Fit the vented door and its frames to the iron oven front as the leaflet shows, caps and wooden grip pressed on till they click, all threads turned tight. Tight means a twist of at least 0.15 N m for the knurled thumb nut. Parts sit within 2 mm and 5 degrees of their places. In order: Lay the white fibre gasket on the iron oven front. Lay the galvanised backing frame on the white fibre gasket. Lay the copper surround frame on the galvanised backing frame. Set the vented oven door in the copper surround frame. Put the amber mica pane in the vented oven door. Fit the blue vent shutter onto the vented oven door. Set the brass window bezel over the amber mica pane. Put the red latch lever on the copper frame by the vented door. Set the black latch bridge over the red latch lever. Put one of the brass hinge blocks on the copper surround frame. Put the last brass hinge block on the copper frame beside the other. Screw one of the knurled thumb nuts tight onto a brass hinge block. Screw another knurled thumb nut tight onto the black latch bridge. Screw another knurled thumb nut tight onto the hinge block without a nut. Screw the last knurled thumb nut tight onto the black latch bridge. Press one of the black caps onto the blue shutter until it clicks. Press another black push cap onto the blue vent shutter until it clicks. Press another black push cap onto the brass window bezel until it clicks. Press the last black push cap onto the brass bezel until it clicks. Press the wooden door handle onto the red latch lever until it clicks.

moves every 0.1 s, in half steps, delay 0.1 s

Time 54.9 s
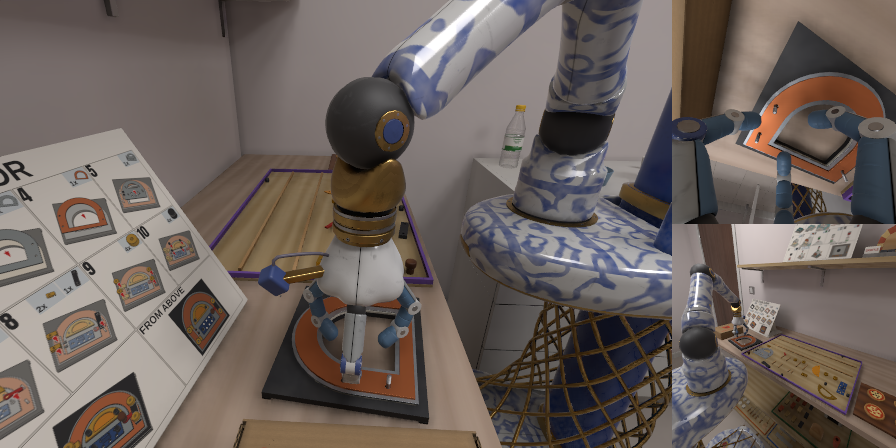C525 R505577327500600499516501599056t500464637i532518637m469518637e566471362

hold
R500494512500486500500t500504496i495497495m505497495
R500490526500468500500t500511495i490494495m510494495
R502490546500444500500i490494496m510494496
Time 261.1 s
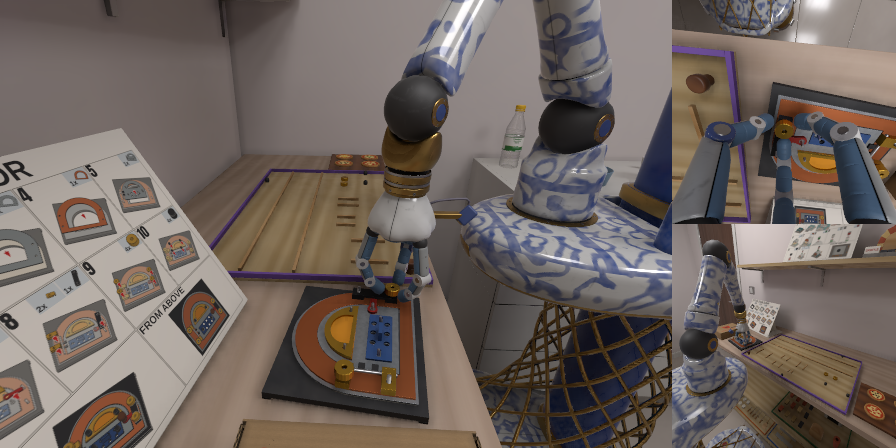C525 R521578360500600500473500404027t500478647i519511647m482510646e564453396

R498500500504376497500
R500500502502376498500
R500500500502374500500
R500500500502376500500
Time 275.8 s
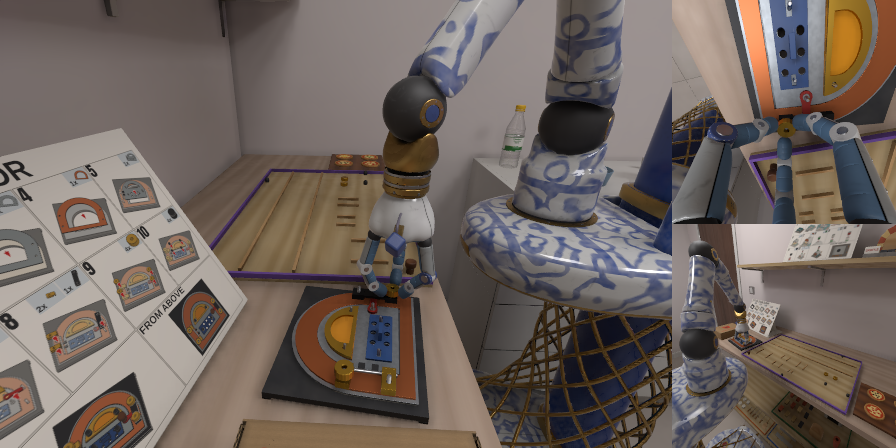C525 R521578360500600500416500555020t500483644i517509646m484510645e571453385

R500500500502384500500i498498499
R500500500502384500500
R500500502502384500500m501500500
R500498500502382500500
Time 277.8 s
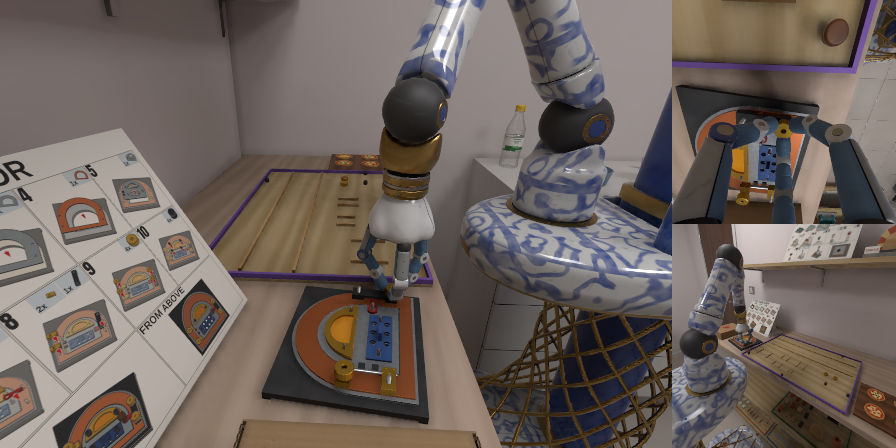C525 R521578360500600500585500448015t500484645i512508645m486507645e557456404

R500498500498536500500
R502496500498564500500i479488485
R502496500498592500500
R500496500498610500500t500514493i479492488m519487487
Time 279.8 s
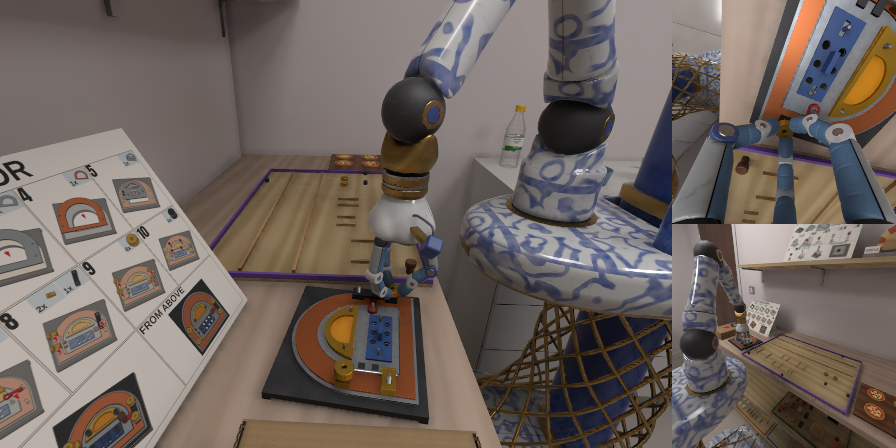C525 R520578360500600500408500538014t500486644i513508645m487510645e569454387

R504496501500542500500
R504496501500542500500
R504496501500544500500
R506496501500538500500
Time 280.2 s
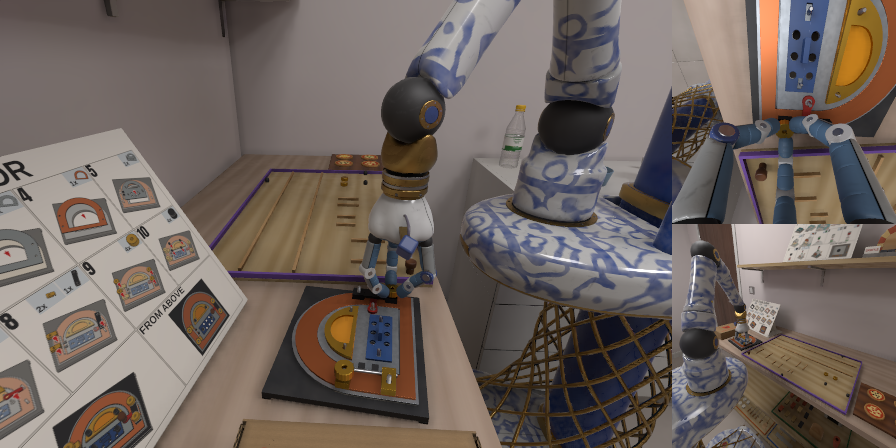C525 R520578360500600500424500565014t500486644i513508645m487510645e571454384

R506496501500526500500i473494483
R506496501500516500500
R506498501500514500500
R506498501500514500500
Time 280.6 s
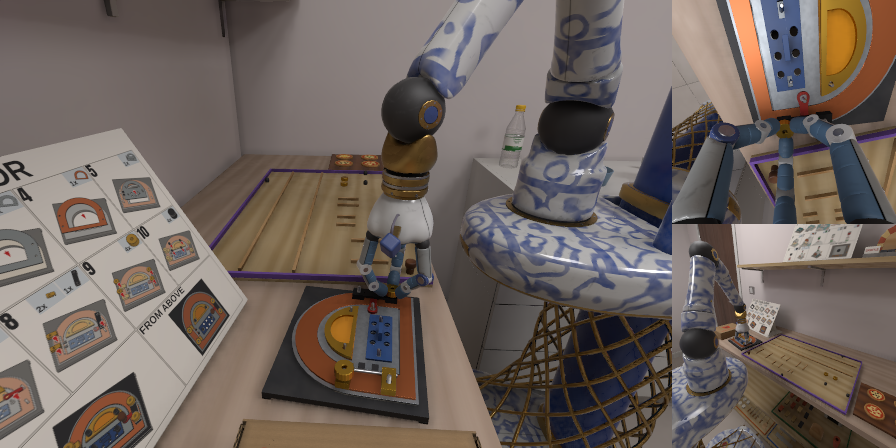C525 R520578360500600500435500576015t500486644i513509645m487511645e571454383

R506496501500514498500
R506496501500514498500
R506498499500514500500i484485489m519481484
R503504495500512500500t500510495i495483494m516490489
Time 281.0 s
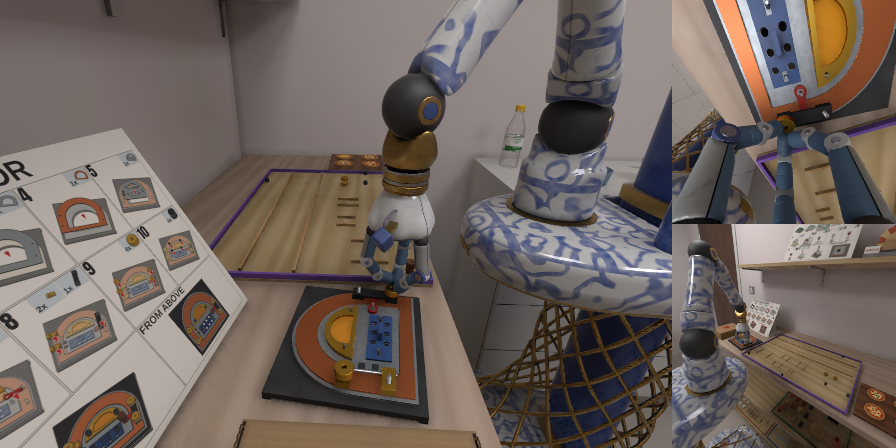C525 R521577361500600500444500583005t500490642i497511638m490503643e572453383

R499504496500512500500i496485495m518492489
R498504498500514500500t500508496i496489495m519495489
R498502498500514500500t500508496i495490494
R498502498500520500500m519496488
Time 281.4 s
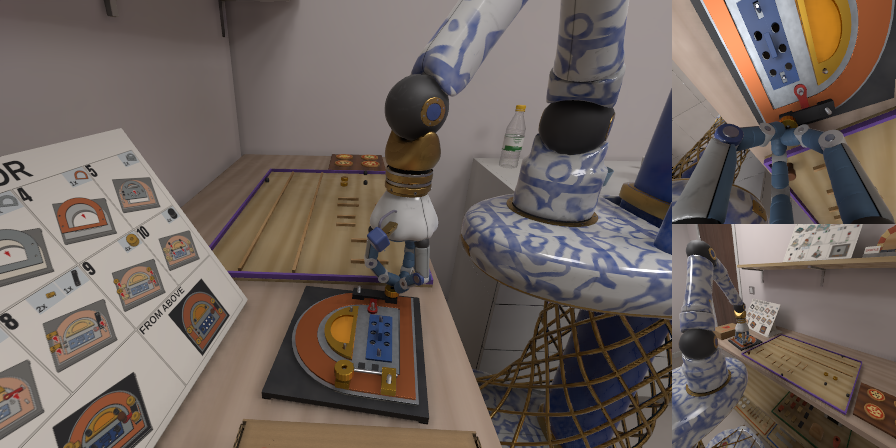C525 R521577360500600500453500588000t500493641i498505638m490499642e573454382

R496504499500530500500
R496504499500538500500
R496504501500542500500t500489506i513501509m498509505
R496504503500544500500i511500509m500507505
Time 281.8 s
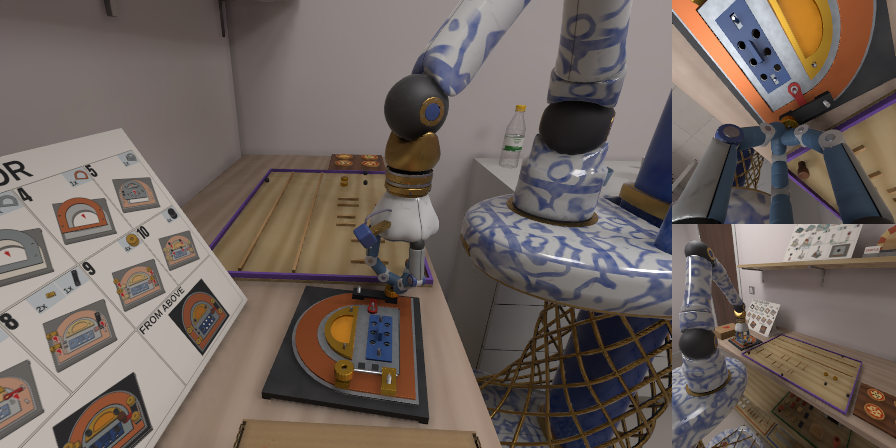C525 R521577360500600500476500597000t500493641i499506639m490499642e574454380

R498504502500544500500
R498506500500544500500i507499506m498506501
R500508500500542500500i506499505
R500508500500542500500i506499505
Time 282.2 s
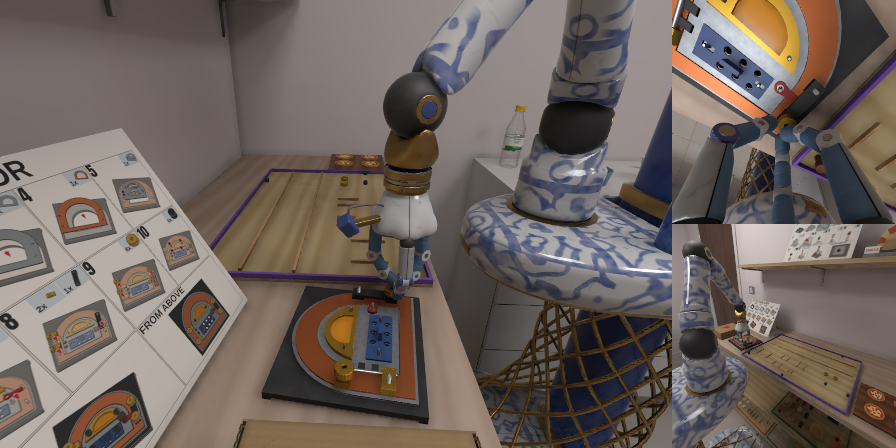C525 R521577360500600500508500600008t500482647i499504641m486507647e575454379

R500508500500534500500i506499506
R500508498502518500500i505499505
Rt500504499i507500504m504499499
R502510498t500512495i497494497m514493493
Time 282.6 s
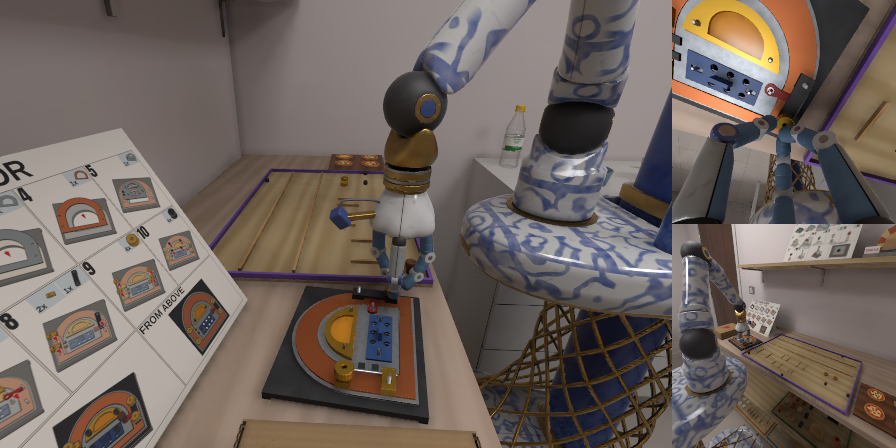C525 R521576360500600500524500597009t500483647i498503642m485508647e576455377

R500500498500500500500t500519490i489489489m523487485
Rt500515493i491491492m520489488
Rt500510495m517492490
Rt500511494i489493492m518492489
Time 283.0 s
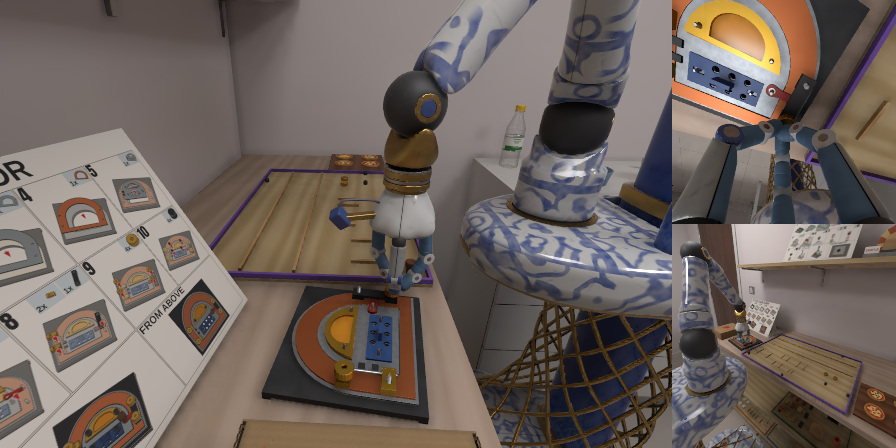C525 R520576360500600500525500597000t500490644i499500642m489504645e576454377

Rt500512494i488492491m519492488
Rt500512493m519491487
Rt500509495i492494493m516493490
Rt500499499i505502501m505500497
Rt500491502i517509505m494506501
Rt500489502i520511505m492507501
Rt500491502m492505502
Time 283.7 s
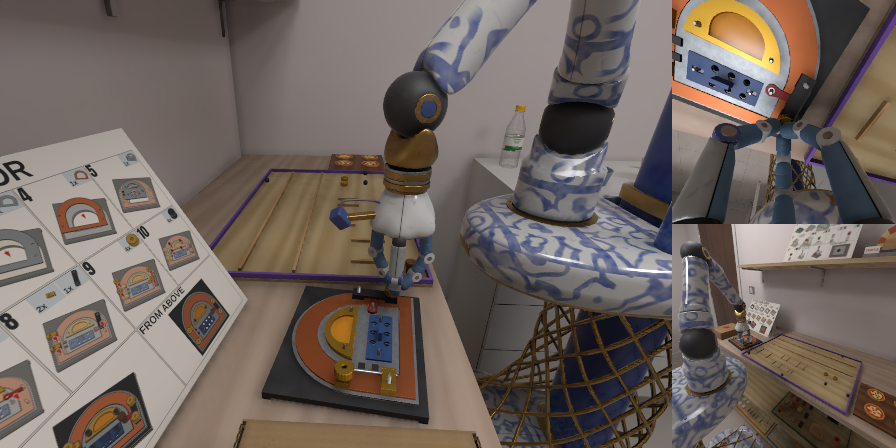C525 R521576360500600500524500597011t500483646i507504643m486508645e576454377

Ri515509504
R498502502i513508505
Ri513507504
Ri513507505
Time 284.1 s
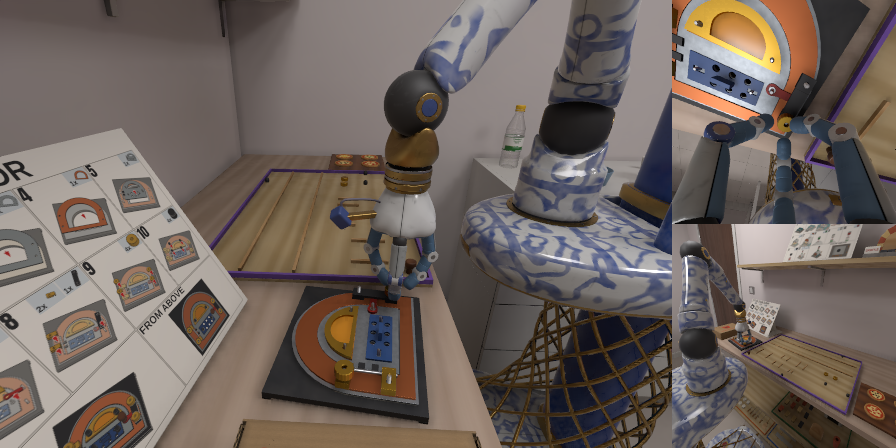C525 R521576360500600500524500597026t500478646i517510645m482511647e576454378

Ri507504503
Ri498499500
Ri494497499
hold
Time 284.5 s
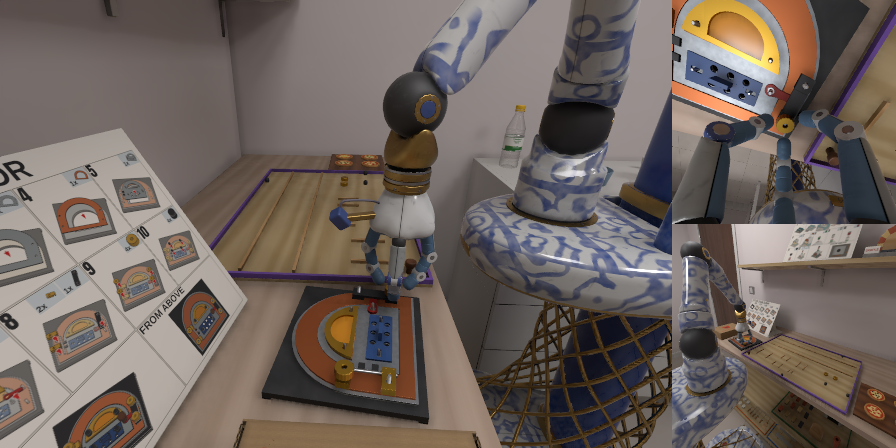C525 R520576360500600500524500597030t500478646i522513648m482511647e576455377

Ri497498499
hold
R498500500
hold
hold
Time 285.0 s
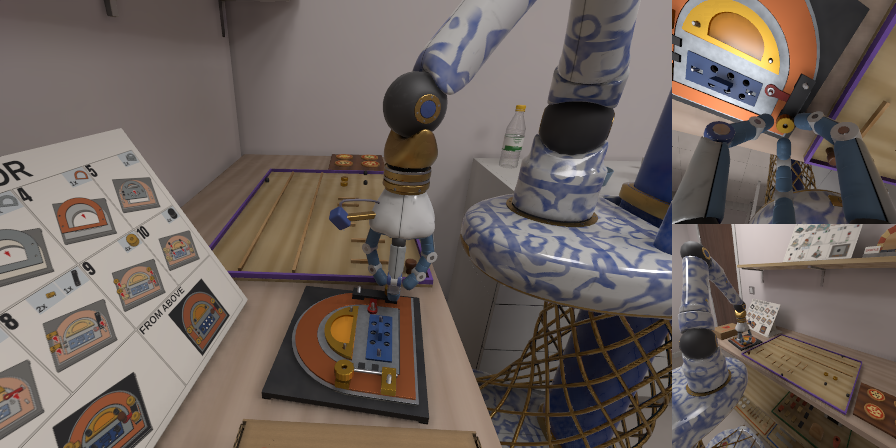C525 R520576360500600500524500597027t500478646i519511647m482511647e576455377

hold
R500502500500482500500
R500506502500460500500
R500508502500434500500
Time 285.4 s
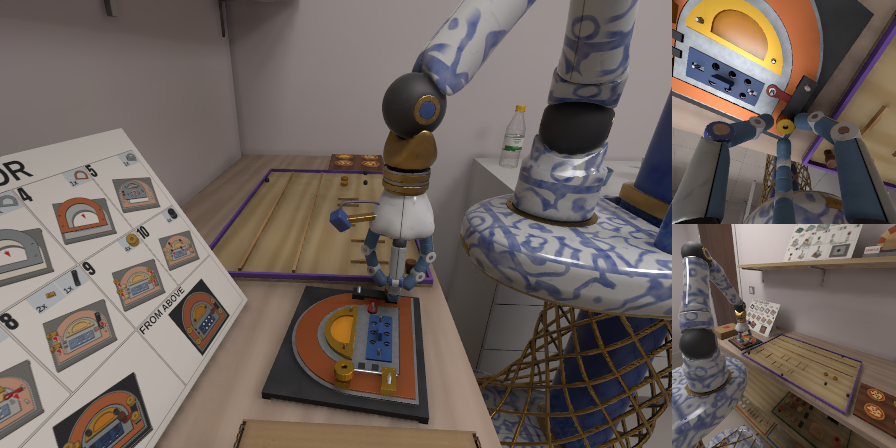C525 R520577360500600500512500599027t500478646i519511647m482511647e575455378

R502510502502416500500
R500506500502408500500
R500502500500406500500
R500500500500408500500
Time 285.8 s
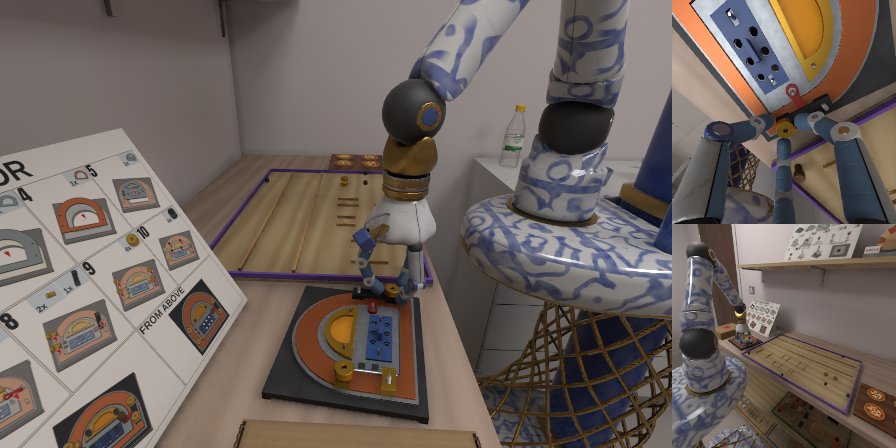C525 R520578360500600500451500587027t500478646i519511647m482511647e572454382

R500500500500410500500t500502500i497499500m502499500
R498498500500426500500t500508500i493496500m507496500
R498498500500446500500t500504499i498499499m503499499
R500500500500470500500t500508497i489493495m511494495
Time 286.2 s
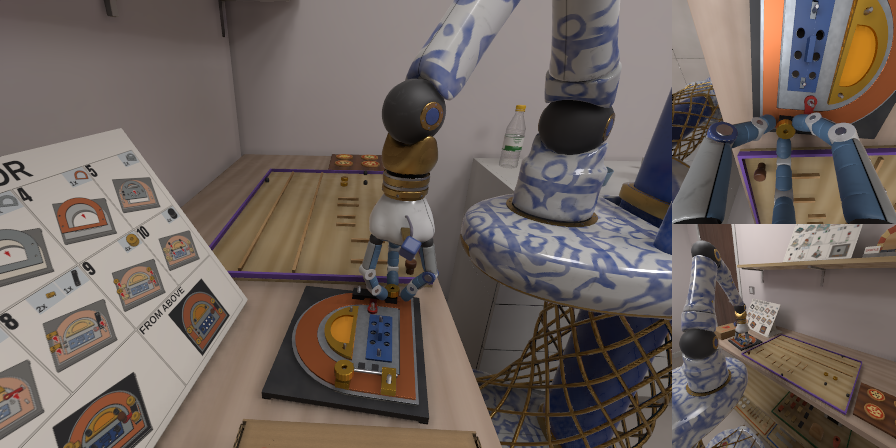C525 R520578360500600500413500549019t500483646i516510647m485508647e570454386

Rt500513493i482489489m518490489
Rt500510495i485491491m515492491
Rt500510495i484490491m516492491
Rt500510495i483490490m517492490
R500498500500506500500
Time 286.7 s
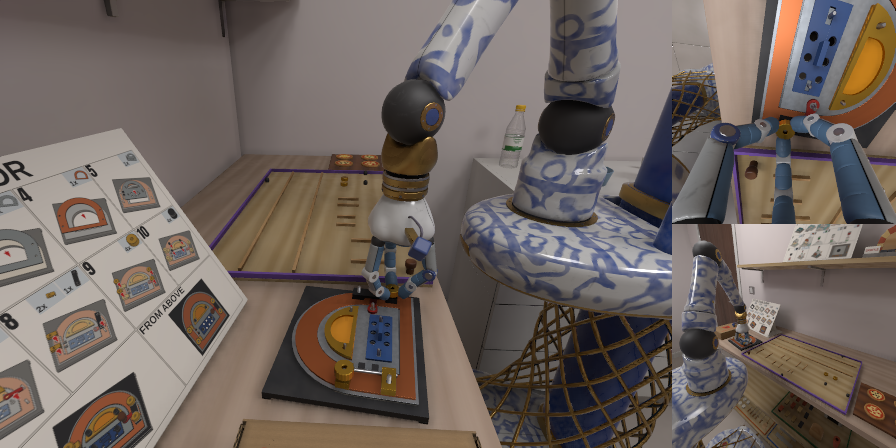C525 R520579360500600500411500545015t500485645i514509646m486507645e569454386

R500498502500510500500
R500498502500512500500
R500498500500512500500
R500498500500512500500
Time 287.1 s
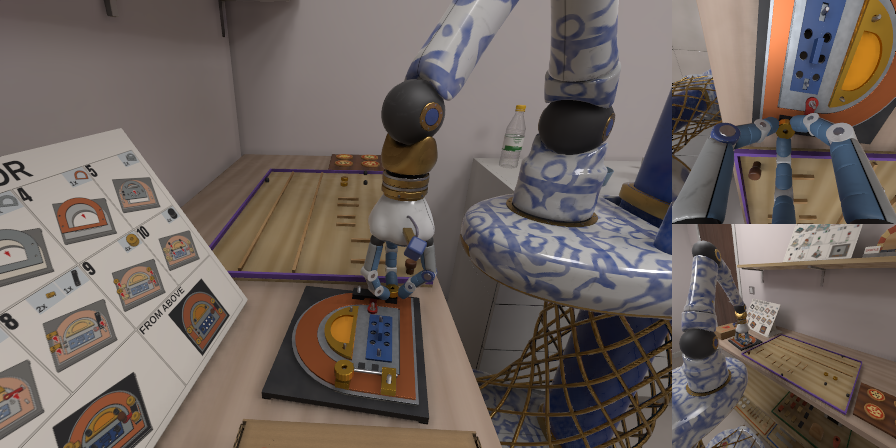C525 R520579360500600500414500552015t500485645i515508646m487507645e569454385

R500498500500512500500
R500498500500512500500t500513493i479490487m518490488
R500498500500512500500t500515492i477489485m520488487
R500498500500514500500t500516491i474488483m522486485
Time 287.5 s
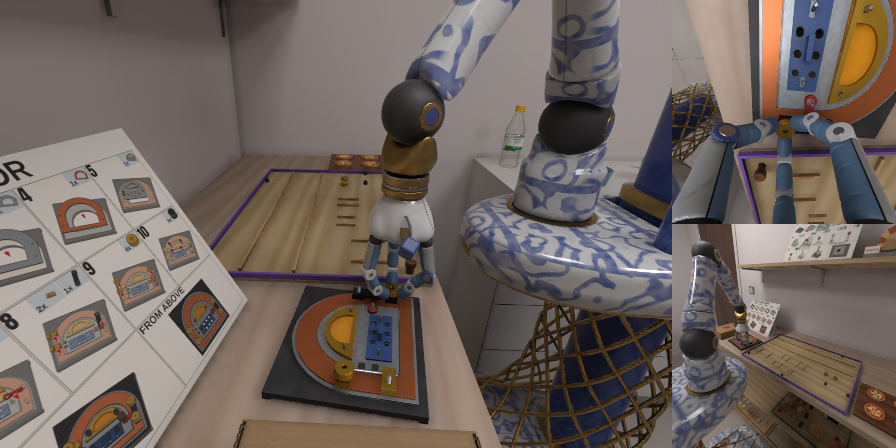C525 R520579360500600500419500559015t500485645i515507646m488508645e570454385

R500498500500514500500i474489483
R500498500500512500500m521486485
R500498500500512500500i473490483
R500498500500510500500
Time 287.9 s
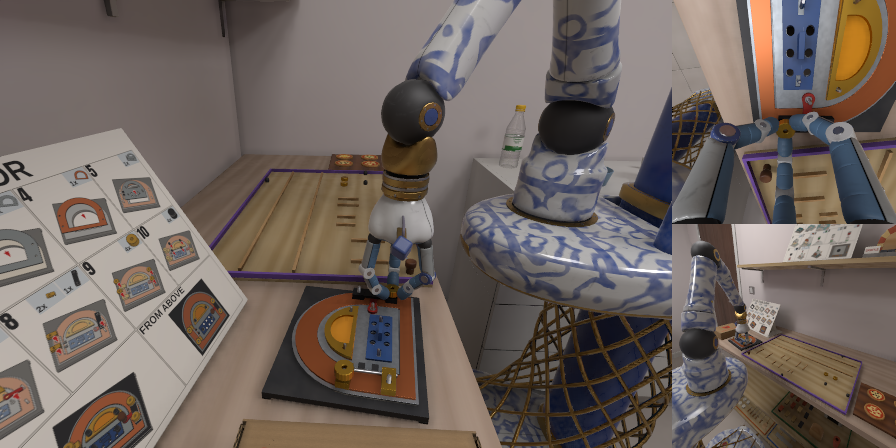C525 R520579360500600500425500566015t500485645i516506646m488508645e570454384

R500498500500506500500
R500498502500504500500
R500498502500504500500i472492483m520484485
R500498500500504500500
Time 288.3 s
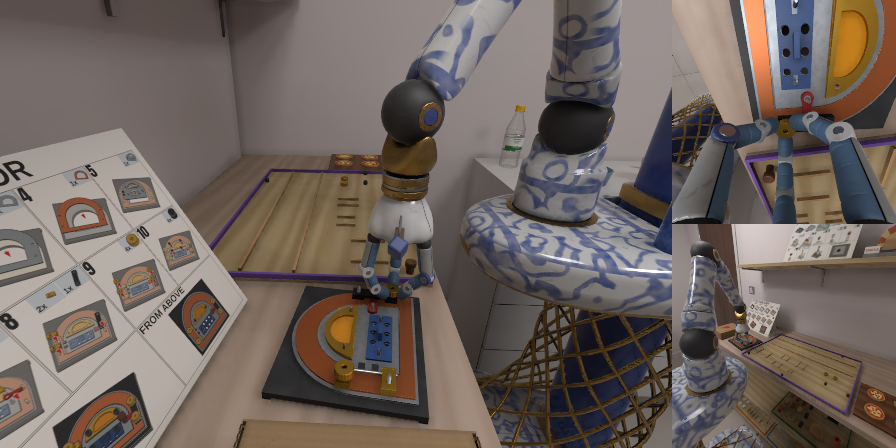C525 R520579360500600500427500568015t500485645i516506646m489509645e570454384

R500498500500504500500
R500498500500506500500
Ri472493483m519483485
R500498502500504500500
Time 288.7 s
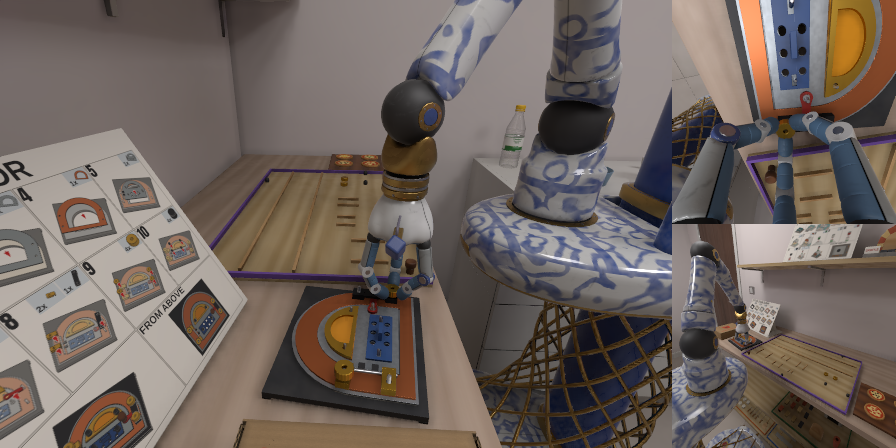C525 R520579360500600500429500570015t500485645i516506646m488509645e570454384

R500498502500506500500
hold
R500498502500504500500i471494483m519483485
R500498502500506500500
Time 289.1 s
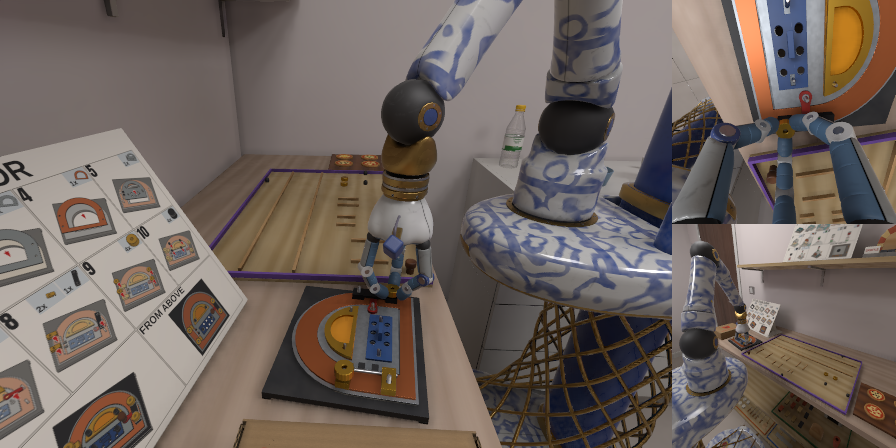C525 R520579360500600500431500572015t500485645i516507646m488508645e570454384

hold
R500498502500504500500
R500498502500506500500
hold
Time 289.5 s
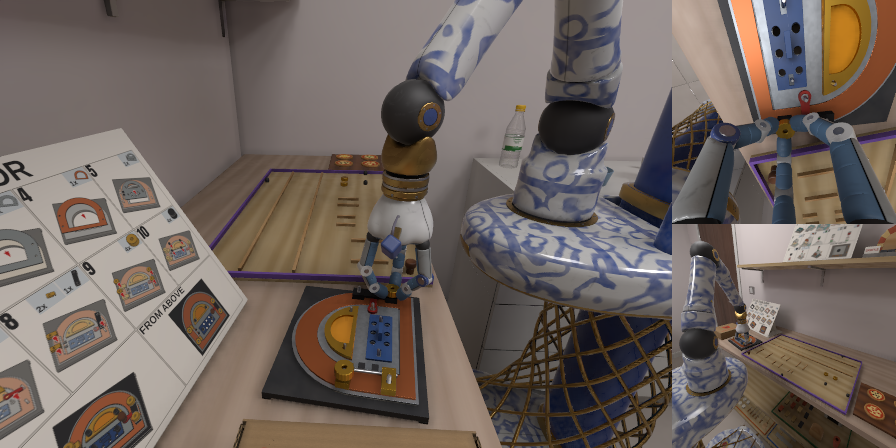C525 R520579360500600500433500574014t500485645i515507646m488507645e571454383

R500498502500506500500
hold
R500498502500504500500
R500498502500504500500
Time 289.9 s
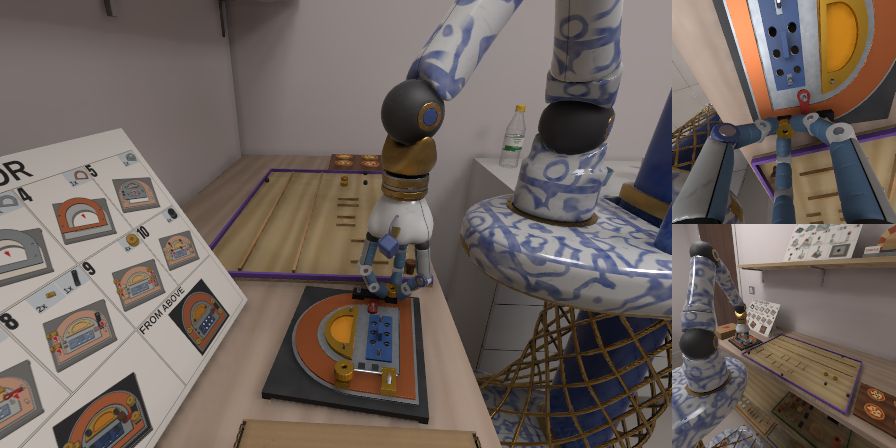C525 R520579360500600500435500576014t500485645i515507646m487507645e571454383

R500498502500506500500
R500498502500506500500t501517490i471494482m519484485
hold
R500498502500504500500
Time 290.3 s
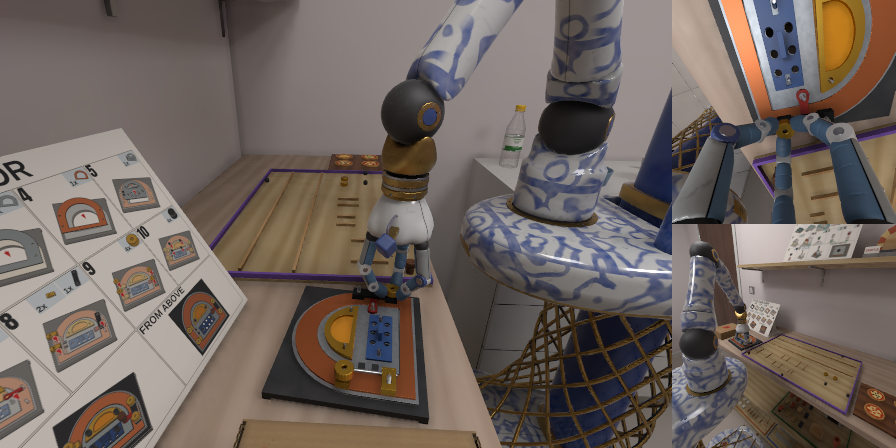C525 R520579360500600500437500578014t500485645i514509645m487506645e571454383

R500498502500506500500t501516491
R500500502500498500500t501516491i473491483m521487486
hold
Rt501516491i474490483m522489486
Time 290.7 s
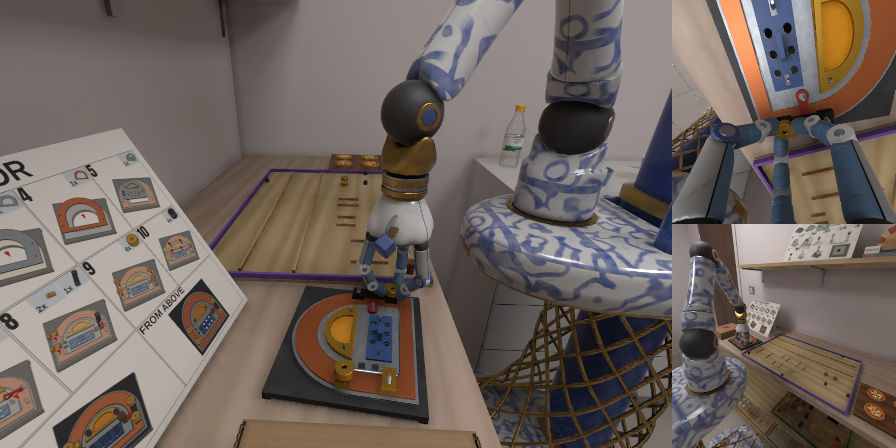C525 R520579360500600500437500578014t500486645i513510645m486504645e571454383

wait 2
R500496500500506500500t501516491i475489483m523490486
R500494498500512500500
R500494498500514500500
R500494500500512500500
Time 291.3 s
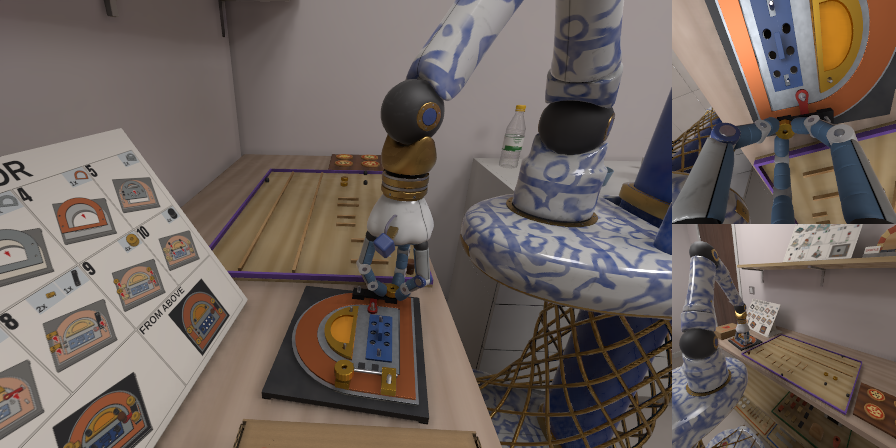C525 R520578360500600500441500581014t500486645i513510645m486505645e571454383

R500494500500512500500t501516491i475488483m524489484
R500494500500514500500
R500494500500514500500
R500494500500512500500
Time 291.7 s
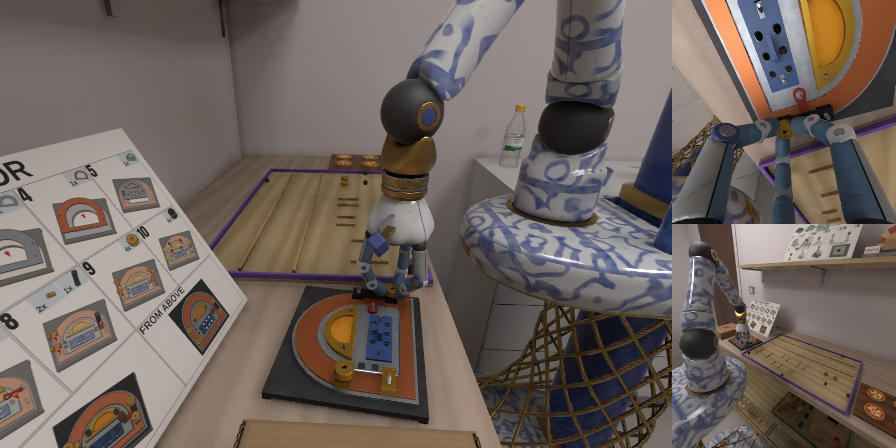C525 R520578360500600500448500586014t500486645i514509645m487507645e571454382

R500496500500512500500
R500496500500514500500
R500494500500514502500
R500494500500512502500
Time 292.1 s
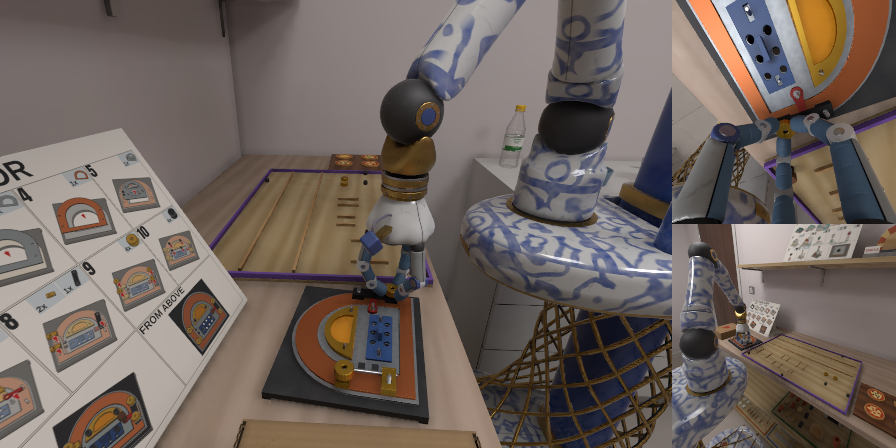C525 R520578360501600500456500590014t500486645i515508645m487508646e572454381

R500496500500512500500
R500496500500512500500
R500496500498514500500t501516491i472492483
R502496500498512500500
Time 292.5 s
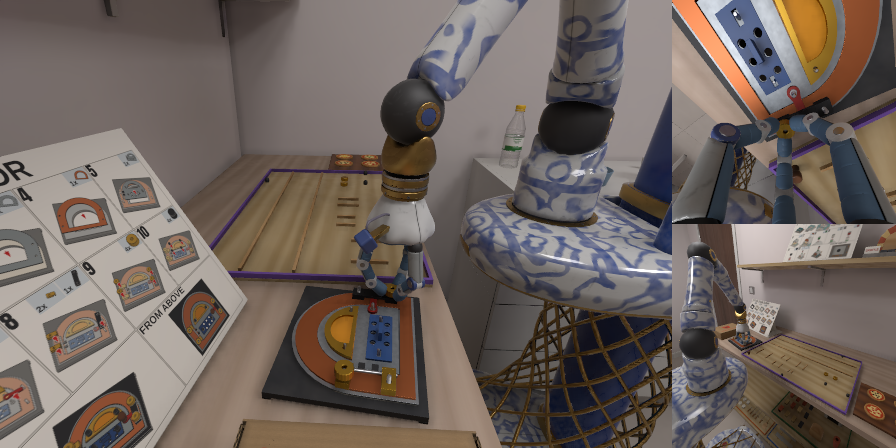C525 R520578360500600501463499593014t500486645i515507645m487509646e572454381

R502496500500512500500
R502496500500512500500
R500496502500514500500t501514492m522484484
R500496502500514500500t501514492i471493482m522483483
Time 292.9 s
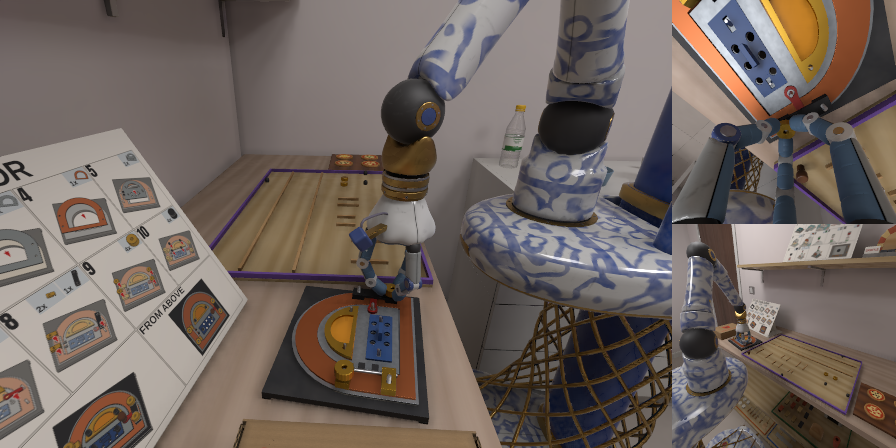C525 R520578360500600500472500596014t500487644i515507645m488510646e572455380

R502496502500512500500
R502496500500512500500t501514492i470495482m521482483
R502496500500512500500
R502496502500514500500
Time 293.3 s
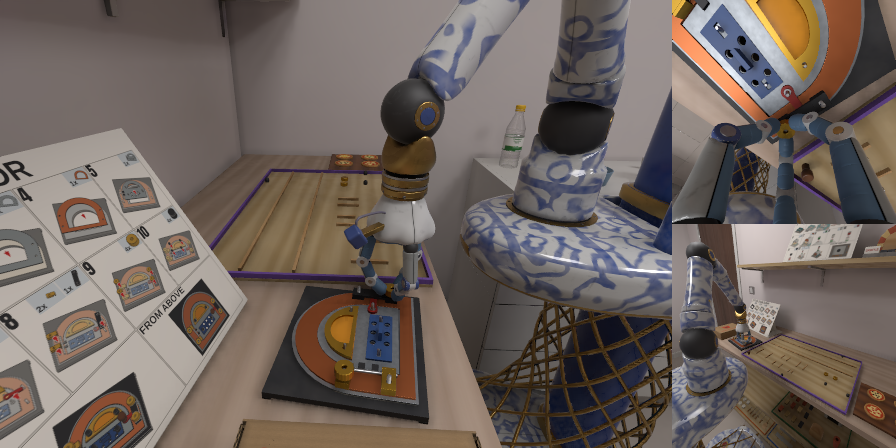C525 R520578360500600500480500598014t500487644i516506645m488510646e573455380

R502496502500514500500t501514492i469496482m521481483
R502496502500512500500
R502496502500510500500t501514492i469498482m520480483
hold
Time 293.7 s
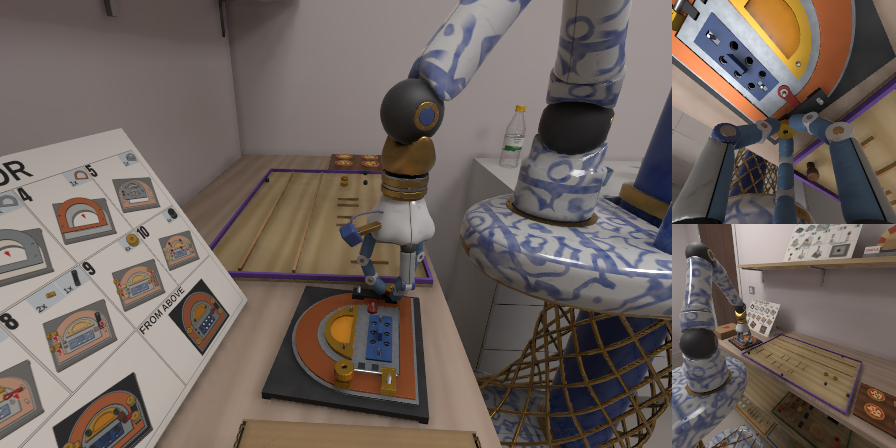C525 R520578360500600500488500599014t500487644i515506645m488510646e573455379

R502496502500506500500
R502496502500506500500t501514493i468498482m520480483
R502496502500506500500t501514493
Rt501514492i468499481m520479482
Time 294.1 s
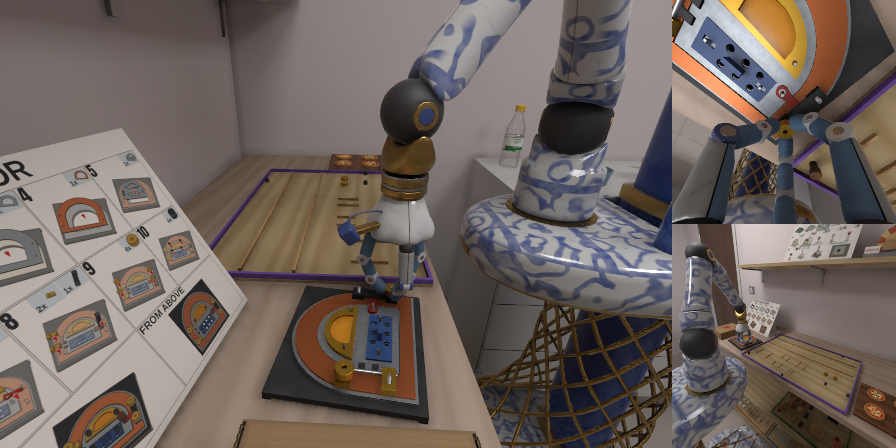C525 R520578360500600500492500600014t500486645i515506645m488510646e573455379

R504496501500504500500t501514492
R504496501500506500500t501514492
R500498500500500500500t501514492
Rt501514492
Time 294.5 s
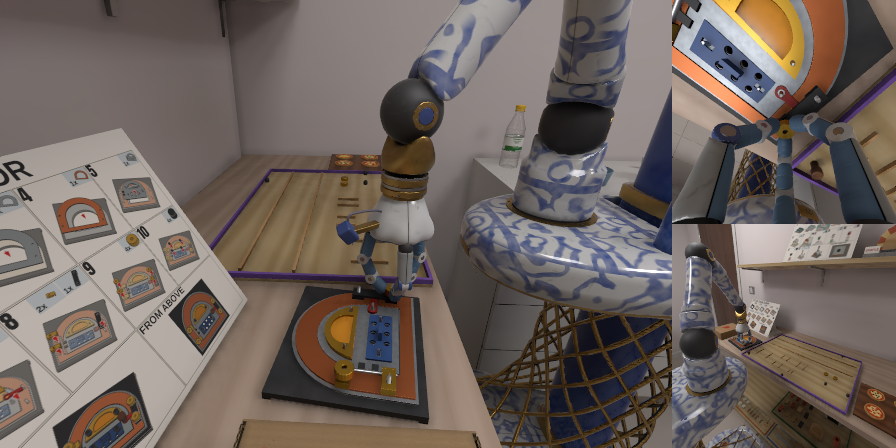C525 R520578360500600500494500600014t500486645i515507645m487509646e573455379

R502498502500498500500t501514493i469499482m520480483
Rt501513493
Rt501513493
R500500500500500500500t501513493m522480482
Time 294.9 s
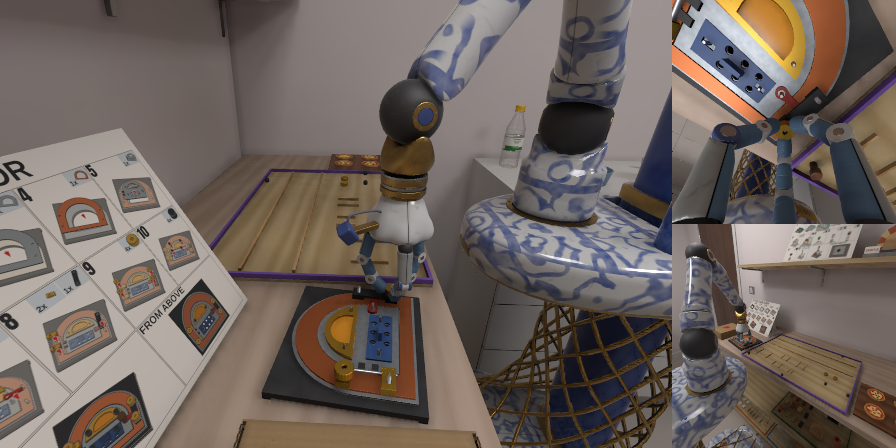C525 R520578360500600500492500600014t500486645i514508645m486509646e573455379

Rt501513493
Rt501513492m521480482
Rt501513492m522480482
R502498502t501511494i475497486m519486487
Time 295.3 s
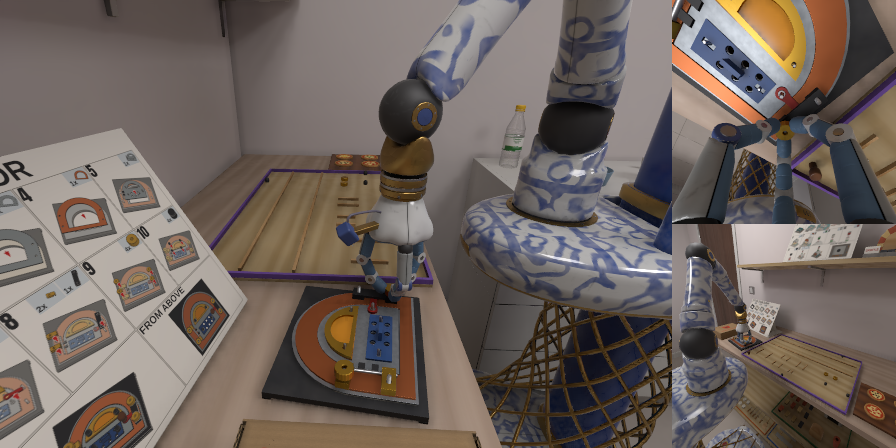C525 R520578360500600500491500600014t500487644i513508645m485508646e573455379

Rt500504498i491498496m508493496
Rt500499500i501500500m500500501
R502498502500502500500t500499500i501501500m499500500
Rt500499500i500502500m498501500
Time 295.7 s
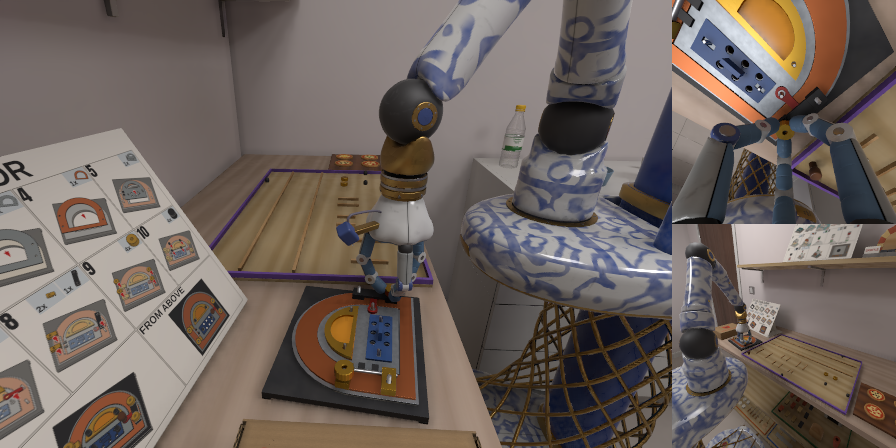C525 R520578360500600500492500600017t500485645i516508646m485509647e573455379

R502498500500502500500t500498500i500502499m498501499
Rt500498500m498501500
Ri500502499
R500500500
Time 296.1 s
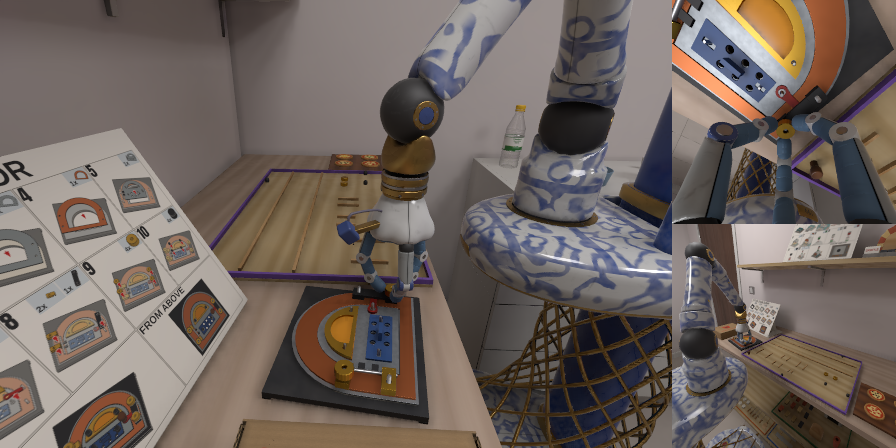C525 R520578360500600500493500600023t500482645i517511645m483511646e573455379

Rm499500500
hold
R500492502
R500484502
R500480500i500499500
R500482500t500498501i501500501m499500500
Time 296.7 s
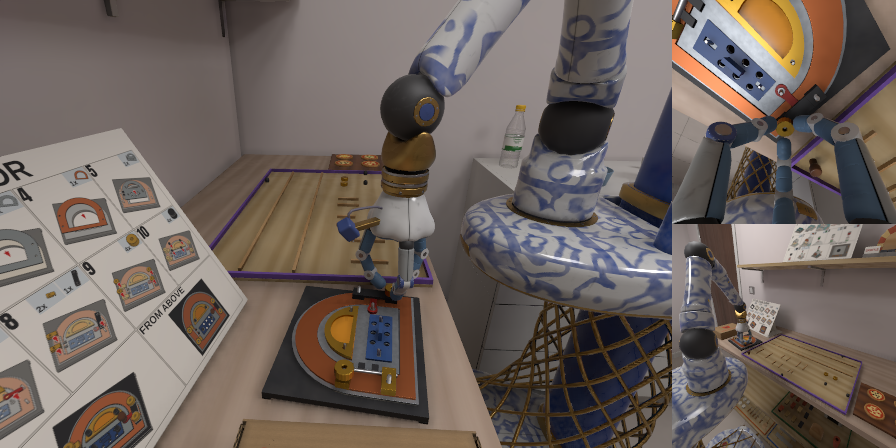C525 R520576360500600500493500600023t500482645i517511645m482511646e574454380

R500488500t500497501i502500501
Rt500496501m499501500
Rt500497501
hold
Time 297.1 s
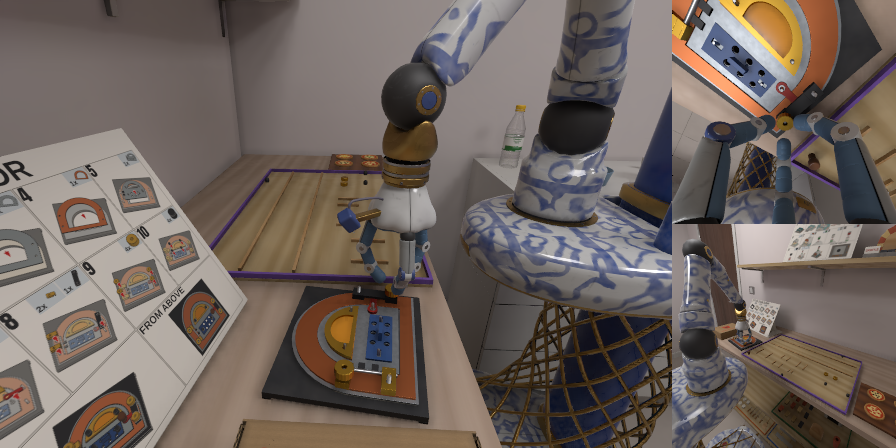C525 R520574360500600500493500600026t500479646i518511646m481511646e575453381

R501500504t500499501i501501501m499500501
R497500521500490500500m499500500
R494500543500480500500t500499500
R492500574500468500500i501500500
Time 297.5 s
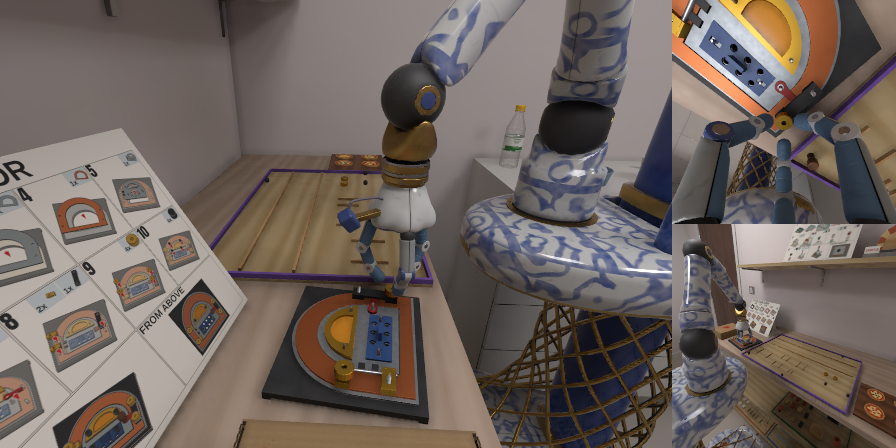C525 R520574363500600500488500599029t500478647i519512647m480511647e574452383

R489498596500456500500
R487498619500446500500
R486498631500440502500
R485500637502438502500
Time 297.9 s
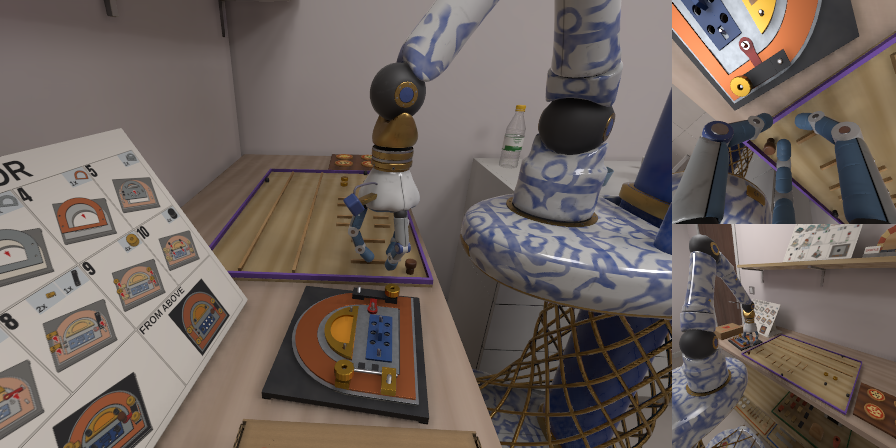C525 R517574384500600499457501590030t500477646i520511647m480511646e572449395

R485498639502438500500
R485498637502438500500
R485498637502436500500
R485498637502438500500
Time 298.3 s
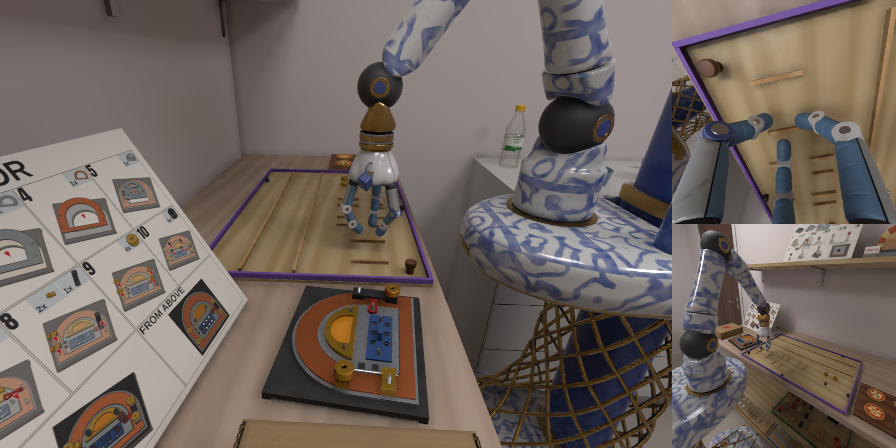C525 R514574412500600498422501563030t500477646i520511647m480511646e568449409

R485500637502438500500
R485500639502438500500
R486498641502436500500
R485498639502436500500
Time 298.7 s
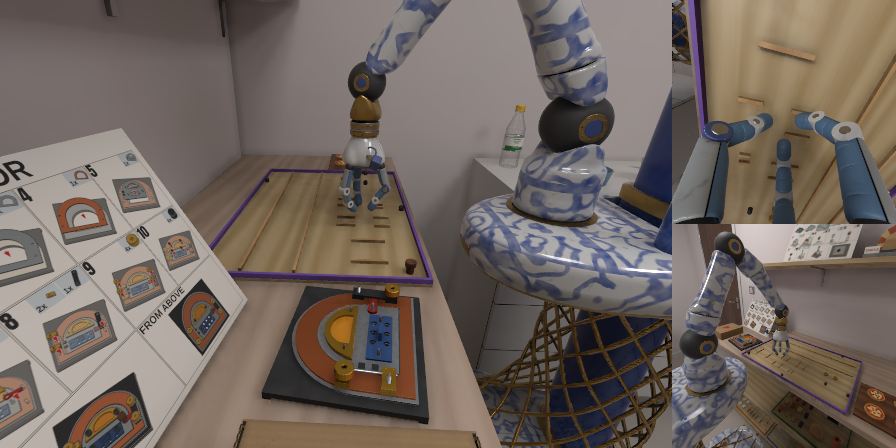C525 R511574441500600498403501523030t500477646i520511647m480511646e563452423

R485498637502438500500
R485496639502438502500
R485496637502438502500
R485498635502438500500
